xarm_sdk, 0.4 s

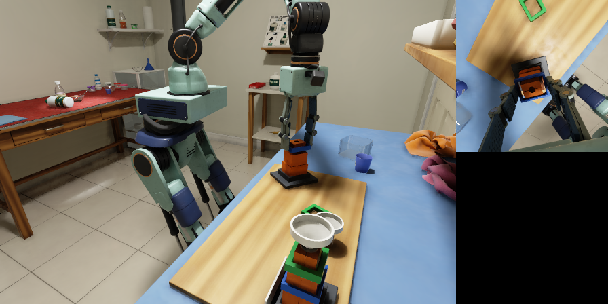R 433 -119 127, -1 0 -100, -70 -72 1, 58. Camera 547 -771 369, -40 83 -39, 90 43 -2
arm.set_servo_cartesian([433.2, -119.2, 127.3, 179.6, 0.2, -44.1])
arm.set_gripper_position(356)

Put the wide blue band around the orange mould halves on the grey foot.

arm.set_servo_cartesian([433.7, -119.2, 119.5, 179.6, 0.2, -44.1])
arm.set_gripper_position(296)
